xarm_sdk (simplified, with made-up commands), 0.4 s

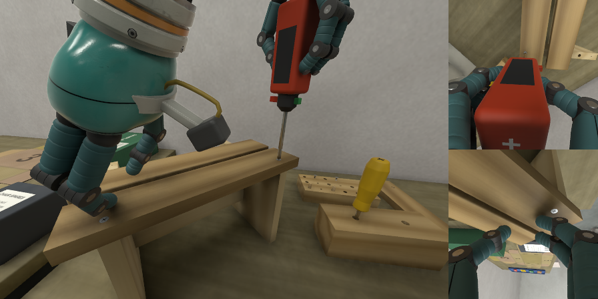R 356 121 973, 25 44 -86, -95 29 -12, 30, tips 0 -24 146, 12 23 147, -12 22 147. L 456 -96 1097, -4 -3 -100, 84 55 -5, 34, tips 0 23 142, 12 -28 146, -12 -28 146. Base. Head 0 22. Camera 199 0 1070, 93 0 -37, 0 -100 0
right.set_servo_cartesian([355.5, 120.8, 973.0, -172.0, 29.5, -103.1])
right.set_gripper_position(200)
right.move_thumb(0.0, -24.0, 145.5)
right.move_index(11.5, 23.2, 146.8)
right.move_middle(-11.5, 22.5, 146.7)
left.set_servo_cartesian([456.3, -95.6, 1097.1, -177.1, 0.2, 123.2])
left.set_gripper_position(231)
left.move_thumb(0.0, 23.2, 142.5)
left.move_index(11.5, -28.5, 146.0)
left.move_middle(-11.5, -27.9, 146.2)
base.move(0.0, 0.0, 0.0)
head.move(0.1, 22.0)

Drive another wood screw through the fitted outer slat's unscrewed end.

right.set_servo_cartesian([354.6, 120.9, 964.9, -172.1, 29.2, -103.1])
right.set_gripper_position(272)
right.move_thumb(0.0, -24.2, 145.6)
right.move_index(11.5, 43.5, 150.0)
right.move_middle(-11.5, 23.0, 147.0)
left.set_servo_cartesian([456.1, -94.6, 1076.5, -177.0, -0.7, 121.9])
left.set_gripper_position(134)
left.move_thumb(0.0, -18.2, 117.9)
left.move_index(11.5, 12.3, 128.3)
left.move_middle(-11.5, 12.3, 128.3)
